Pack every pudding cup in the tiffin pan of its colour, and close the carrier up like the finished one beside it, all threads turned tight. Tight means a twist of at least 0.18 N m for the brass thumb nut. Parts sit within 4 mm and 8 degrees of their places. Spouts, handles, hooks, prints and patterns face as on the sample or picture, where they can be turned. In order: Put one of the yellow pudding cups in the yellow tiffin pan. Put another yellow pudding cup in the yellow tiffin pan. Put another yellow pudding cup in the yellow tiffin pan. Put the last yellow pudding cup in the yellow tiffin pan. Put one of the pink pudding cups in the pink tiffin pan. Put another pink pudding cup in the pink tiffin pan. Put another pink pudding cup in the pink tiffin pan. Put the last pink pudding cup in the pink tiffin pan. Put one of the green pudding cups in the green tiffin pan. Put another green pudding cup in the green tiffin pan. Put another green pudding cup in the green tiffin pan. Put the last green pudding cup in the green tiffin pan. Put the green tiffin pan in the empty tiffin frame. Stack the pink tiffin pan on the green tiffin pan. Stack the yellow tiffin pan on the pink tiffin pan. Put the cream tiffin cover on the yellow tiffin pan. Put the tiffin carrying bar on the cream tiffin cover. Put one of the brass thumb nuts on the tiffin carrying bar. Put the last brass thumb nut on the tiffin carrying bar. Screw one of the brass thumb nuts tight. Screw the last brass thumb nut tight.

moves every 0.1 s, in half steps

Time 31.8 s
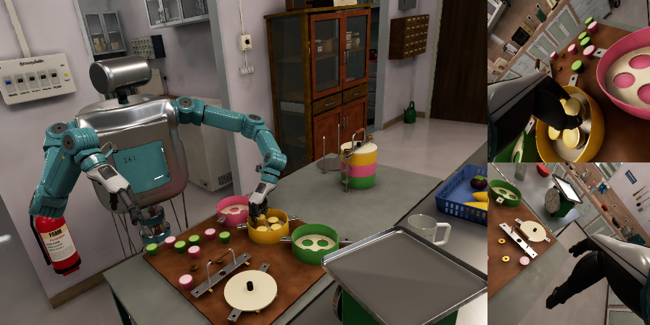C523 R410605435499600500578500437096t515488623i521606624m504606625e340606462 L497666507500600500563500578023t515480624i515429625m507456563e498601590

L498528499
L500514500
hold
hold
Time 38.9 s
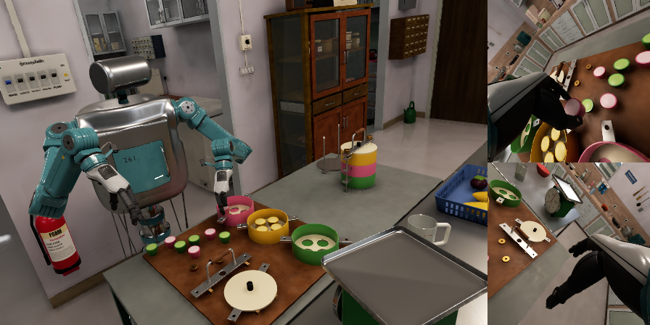C523 R410605435500600500578500437096t515488623i521606624m504606625e340606462 L466648501500600499501501600023t515481625i515430626m507456563e480628590

L558502625502488501500
L556506624503488499500
L549514611503490499500
L541522593500490500500
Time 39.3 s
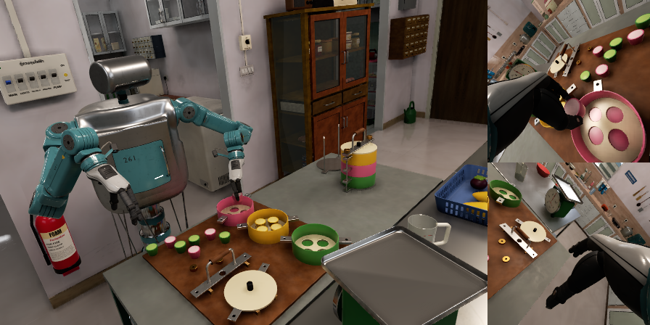C523 R410605435500600500578500438096t515488623i521606624m504606625e340606462 L477649526500600500492500600023t515481625i515430626m507455563e483616621

L530532565500492500500
L518538538
L509526517503498499500
L502510504503498499500
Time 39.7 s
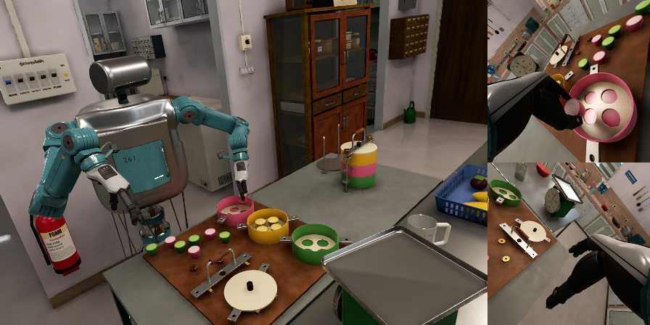C523 R410605435500600500578500437096t515488623i521606624m504606625e339606462 L482656536500600499489501599023t515481625i515430626m507455563e479612632

L500502500
hold
L500502500
L500520500
L498542499
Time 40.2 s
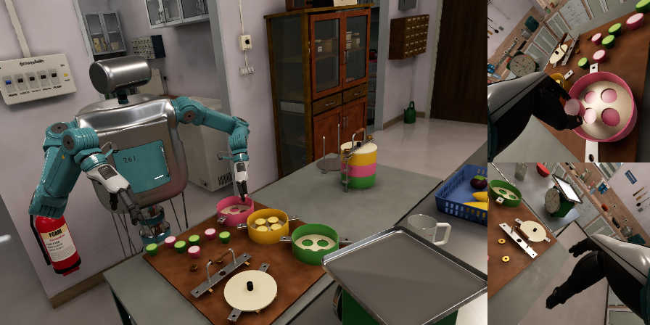C523 R410605435500600500578500437096t515488623i521606624m504606625e340606462 L482657536500600500488500599023t515481625i515430626m507455563e479613632

L498554499
L500552500
L500542500
L499530502
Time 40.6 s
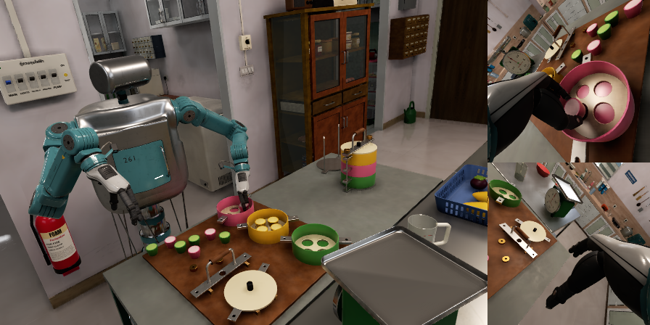C523 R410605435499600500578500437096t515488623i521606624m504606625e340606462 L482668536500600500488500599023t515481625i515430626m507455563e475617631

L500514500
hold
hold
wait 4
L498498499
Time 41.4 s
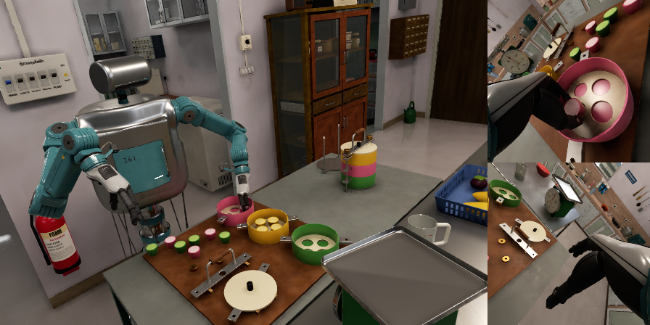C523 R410605435500600500578500437096t515488623i521606624m504606625e340606462 L482670536500600500488500599023t515481625i515430626m507455563e475618631

hold
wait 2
Lt501493499i501507499
L500498500t500499500i500501500
L500494500t500501500i500499500
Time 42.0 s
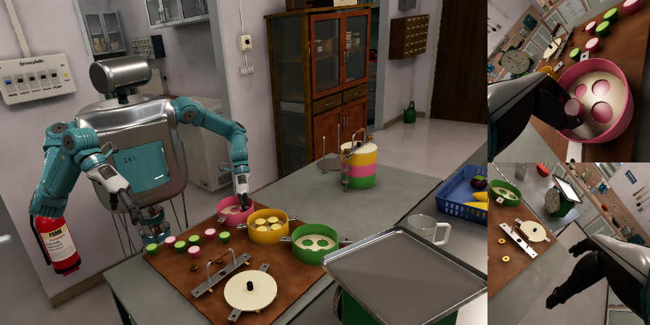C523 R410605435500600500578500437096t515488623i521606624m504606625e340606462 L481669535500600500488500599025t515481625i515428626m507455563e475618631

L500486500t500502500i500499500
L500468500t500502500i500498500
L496450495499500502500t500503500i500498500
L476442470499500511500t500507500i500491500m500501504
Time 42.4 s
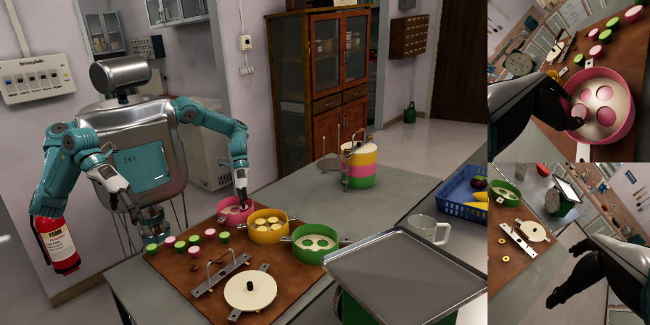C523 R410605435500600500578500437096t515488623i521606624m504606625e340606462 L480662534499600500488500599029t515484625i515426626m507455563e477615631

L453446441498500520500t500504500m500500506e520528440
L435464417499500522500i500495499m500500506e509556411
L423484405498502524500m500500506e493568395
L417498400495502525500t500499500m500501505
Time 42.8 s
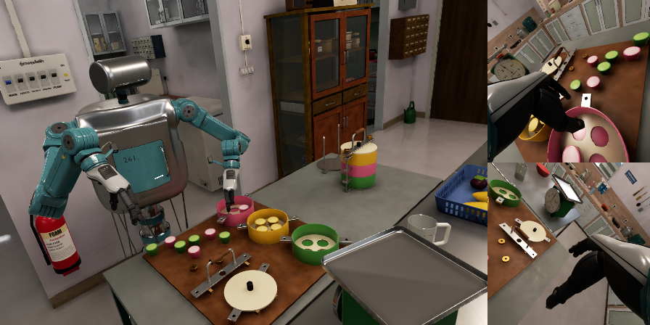C523 R410605435499600500578500437096t515488623i521606624m504606625e340606462 L468655519485599499488499599035t515488625i515420625m507456570e479625614

L419508401495500525500m499501504
L431526412496500523500
L445542432496500519500m500500501
L467548461498500512500
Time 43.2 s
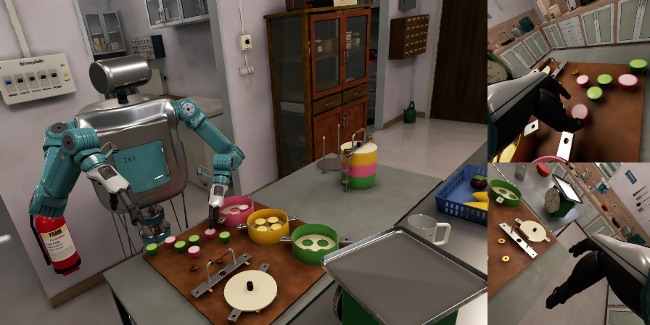C523 R410605435499600500578500437096t515488623i521606624m504606625e339606462 L451662500468595497489500599034t515487625i515420625m506457574e472636596

L487544486499500506500
L498528499
L502510501
hold
hold
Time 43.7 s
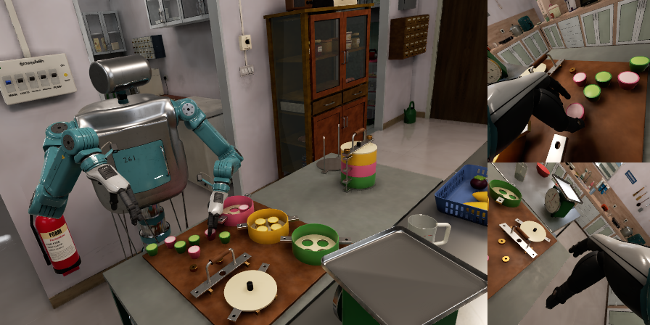C523 R410605435500600500578500437096t515488623i521606624m504606625e339606462 L451666499466594496489500599034t515487625i515420625m506457574e469637595

L500512500t500498499i500503500
L500524500t500495499i500505500
L499526502t500495500
L499520502t500496500i500505500
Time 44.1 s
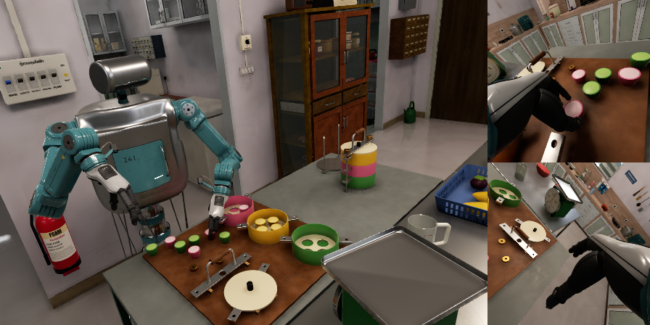C523 R410605435500600500578500437096t515488623i521606624m504606625e339606462 L451670499466594496489500599028t515483624i515424625m506457574e468638596

L500510500t500497500i500505500
Lt499496500
Lt499500500i500501500
L502496501t500497500i501503500
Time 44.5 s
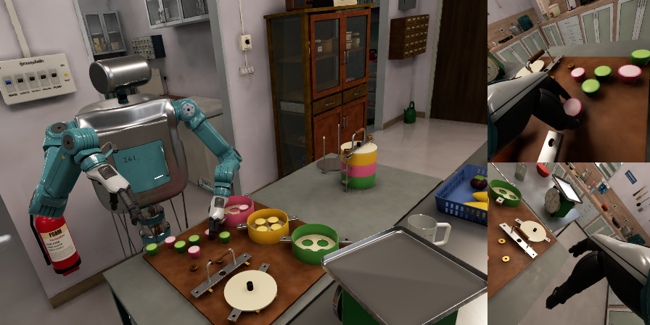C523 R410605435500600500578500437096t515488623i521606624m504606625e339606462 L451671499466594496489500599024t515481624i515427625m506457574e468638596

L502478501t501494499i501507499m500500498
L502454501t501490498i501510498m500500497
L507430516500502500500m500500497
L517424539500504500500t501489498i501511498m500500497
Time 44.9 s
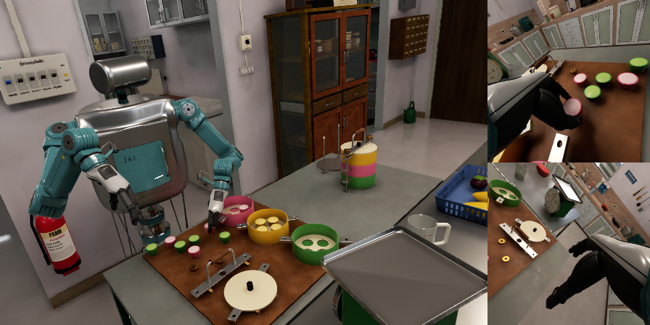C523 R410605435500600500578500437096t515488623i521606624m504606625e339606462 L451663500466594496489500599022t515480624i515428625m507457571e471636596

L533448574500506500500m500500497
L545480602499508502500m500500497e527454605
L547496607499508502500m500500497
L542500596500506500500
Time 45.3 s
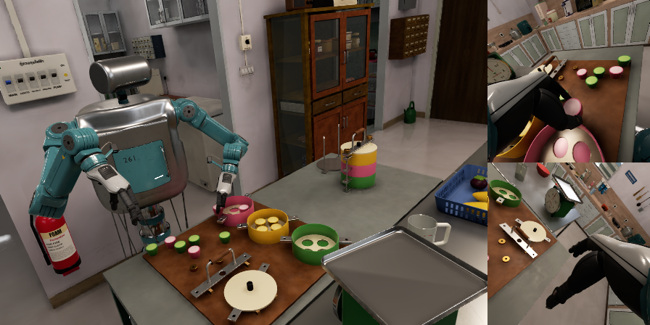C523 R410605435500600500578500438096t515488623i521606624m504606625e340606462 L460656519466594497494501600022t515480624i515428625m507456568e477627615

L532502573i501510498m500500497
L521502551502504501500
L512502528
Lm500499498
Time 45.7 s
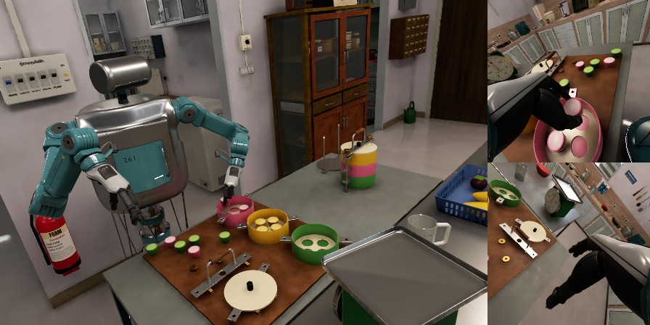C523 R410605435500600500578500437096t515488623i521606624m504606625e339606462 L464656531466594498497501600022t515480624i515428625m507456565e477618627

hold
hold
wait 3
L500502500
hold
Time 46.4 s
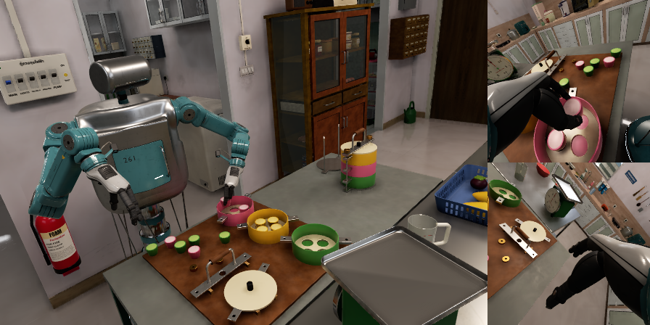C523 R410605435500600500578500437096t515488623i521606624m504606625e340606462 L465656531466594499497500600023t515480624i515428625m507455563e477618627

hold
hold
L499522502
L499544502
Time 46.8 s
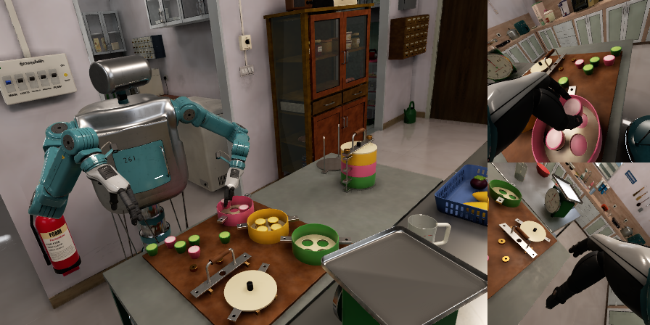C523 R410605435500600500578500437096t515488623i521606624m504606625e340606462 L465658531466594499497500600023t515480624i515428625m507455563e477619627

L497554501
L497552501
L500540500
L500526500
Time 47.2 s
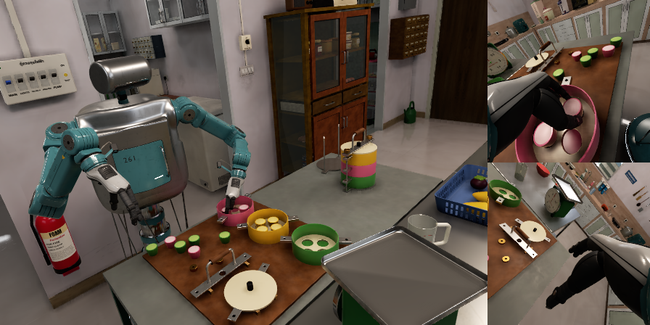C523 R410605435500600500578500437096t515488623i521606624m504606625e340606462 L464669531465594499497500600023t515480624i515428625m507455563e474622627

L500514500
hold
hold
hold
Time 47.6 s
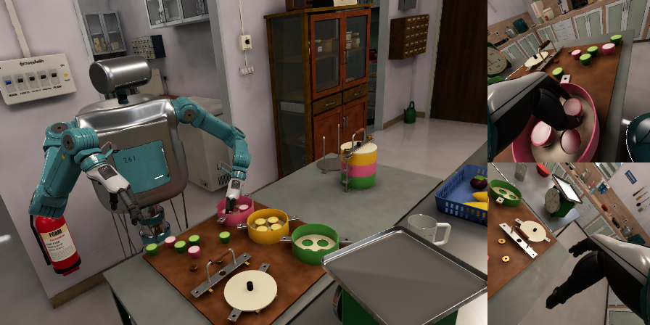C523 R410605435500600500578500437096t515488623i521606624m504606625e340606462 L464670531465594499497500600023t515480624i515428625m507455563e473623627

L502498501t501495499i501505499
L503496499t500499500i500501500
L503494499t500501500i500499500
L503488499t500502500i500498500
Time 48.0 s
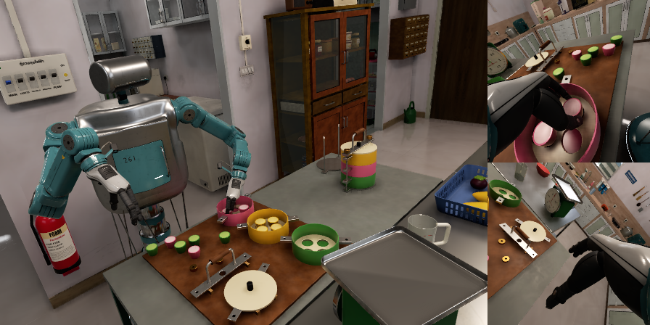C523 R410605435500600500578500437096t515488623i521606624m504606625e340606462 L465669531465594499497500600025t516481624i515427625m507455563e473623627

L502470501t500502500i500498500
L498450499501502498500t500503500i500497500
L480434486500508493500t500505500i500494500m500501504
L459426467497516489500m500500506e525502461
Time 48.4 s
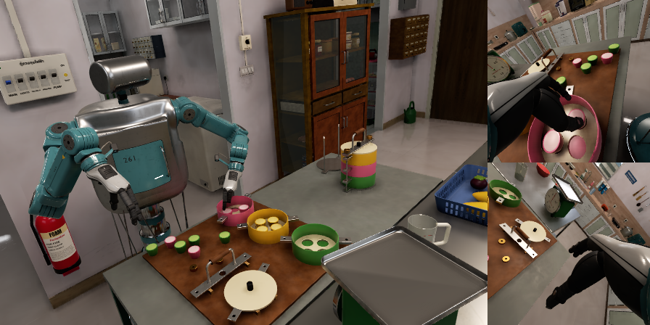C523 R410605435499600500578500437096t515488623i521606624m504606625e340606462 L462658529469595500501501600031t515485624i515422625m507456565e477620626

L433442448496522486500m500500506e517528427
L411464433497526485500m500500506e505552399
L400484425496526484500m500501505
L397494423496526484500
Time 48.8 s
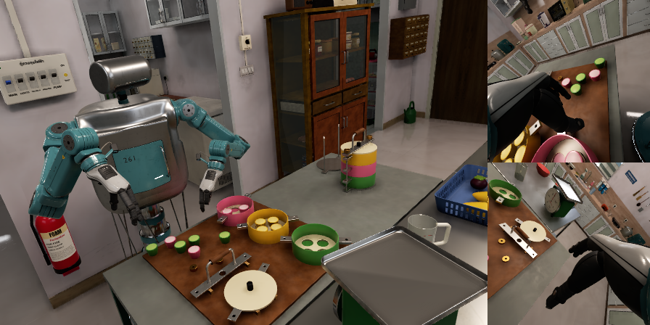C523 R410605435499600500578501437096t515488623i521606624m504606625e340606462 L444652515480598502519502598033t515487624i515420625m507457573e478629606

L397498423495524485500m500500502
L399500424495524485500
L400510425496526484500
L405522429496526484500
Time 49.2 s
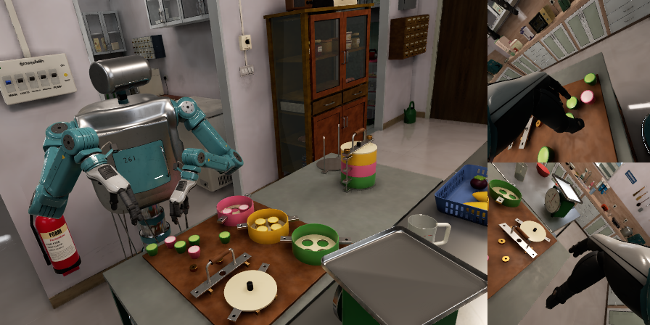C523 R410605435499600500578500437096t515488623i521606624m504606625e340606462 L423653499493600502537501593034t515487624i515420625m507457574e469636579

L423544445496522486500
L447560463495518488500
L473558482497512494500
L491546495498506499500
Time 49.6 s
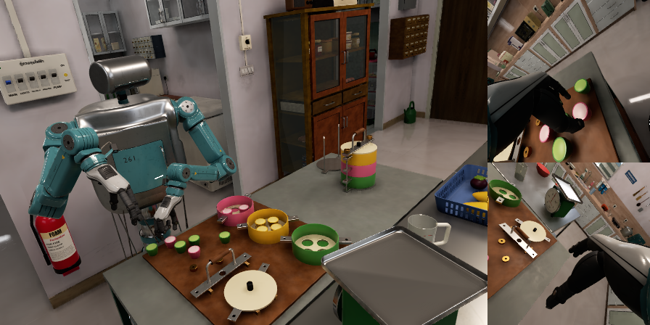C523 R410605435499600500578500437096t515488623i521606624m504606625e340606462 L414664492500600500547500588034t515487624i515420625m507456574e462639570

L500526500
L502510501498500499500
hold
L500500500500500500500
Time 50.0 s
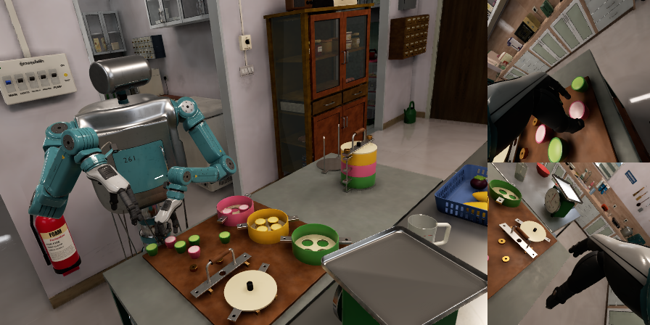C523 R410605435500600500578500437096t515488623i521606624m504606625e340606462 L414666492500600500548500588034t515487624i515420625m507456574e461639571

L500502500t500497500i500503500
L500512500t500495500i500505500
L500524500
L502524501t500496500i500505500
